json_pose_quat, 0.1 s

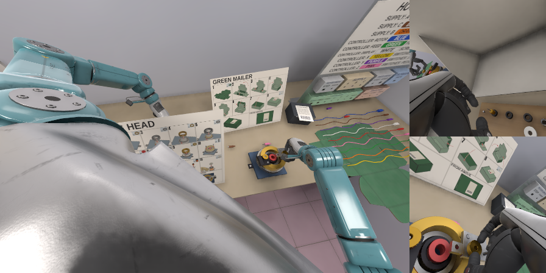R 518 -79 103, 0 0 -100, 95 33 0, 9, tips 17 31 106, 18 65 107, 7 44 68. L 281 460 106, 0 0 -100, 4 100 0, 11, tips 17 -28 107, 18 -66 107, 6 -44 74. Base. Head 39 58. Camera 85 43 674, 41 33 -85, 63 -78 0
{"right": {"position": [0.518, -0.079, 0.103], "rotation": [0.001, 0.581, 0.814, 0.001], "gripper": 0.009, "thumb": [0.017, 0.031, 0.106], "index": [0.018, 0.065, 0.107], "middle": [0.007, 0.044, 0.068]}, "left": {"position": [0.281, 0.460, 0.106], "rotation": [0.000, -0.021, -1.000, 0.002], "gripper": 0.011, "thumb": [0.017, -0.028, 0.107], "index": [0.018, -0.066, 0.107], "middle": [0.006, -0.044, 0.074]}, "base": [0.000, 0.000, 0.000], "head": [0.681, 1.017]}

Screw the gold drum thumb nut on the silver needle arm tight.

{"right": {"position": [0.518, -0.078, 0.101], "rotation": [-0.001, 0.411, 0.912, -0.003], "gripper": 0.011, "thumb": [0.017, 0.029, 0.106], "index": [0.018, 0.067, 0.107], "middle": [0.007, 0.044, 0.070]}, "left": {"position": [0.282, 0.460, 0.106], "gripper": 0.012, "index": [0.018, -0.066, 0.108]}, "base": [0.000, 0.000, 0.001]}
